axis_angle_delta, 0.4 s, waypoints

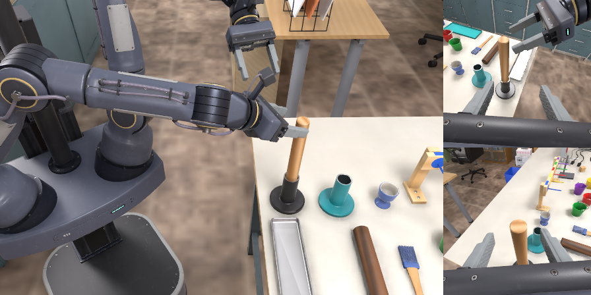R 407 424 300, 13 86 -50, 99 -15 0, 70. L 248 467 326, 78 -26 -57, -32 -95 0, 70. Camera 814 -56 825, -58 42 -70, 58 81 0

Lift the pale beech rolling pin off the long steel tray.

right position: 0.8 3.9 -4.3; rotation: 0.58 -0.79 -0.21 0.7
left position: 0.1 0.1 0.0; rotation: -0.67 -0.66 0.34 0.7
